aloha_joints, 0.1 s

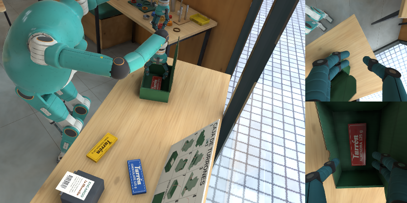R joints 108 34 -65 75 84 -96 64, 566 -15 99, 0 0 -100, 100 -2 0, 74, tips 0 -47 146, 12 44 147, -12 44 147. L joints 111 71 -63 87 99 -104 -93, 552 269 224, 0 0 -100, 73 69 0, 30, tips 0 24 145, 12 -23 147, -12 -23 146. Torso joints 395. Base. Camera 559 -1100 959, 0 71 -70, 99 9 10
[1.941, 1.247, -1.097, 1.520, 1.736, -1.822, -1.631, 0.24, 0.000, 0.024, 0.145, 0.012, -0.023, 0.147, -0.012, -0.023, 0.146, 1.877, 0.589, -1.131, 1.301, 1.473, -1.683, 1.120, 0.59, 0.000, -0.047, 0.146, 0.012, 0.044, 0.147, -0.012, 0.044, 0.147, 0.395, 0.000, 0.000, 0.000]

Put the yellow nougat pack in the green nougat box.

[1.941, 1.246, -1.097, 1.520, 1.736, -1.822, -1.630, 0.24, 0.000, 0.024, 0.146, 0.012, -0.023, 0.147, -0.012, -0.024, 0.147, 1.864, 0.747, -1.069, 1.502, 1.530, -1.754, 1.189, 0.70, 0.000, -0.053, 0.146, 0.012, 0.052, 0.147, -0.012, 0.052, 0.147, 0.395, 0.000, 0.000, 0.000]
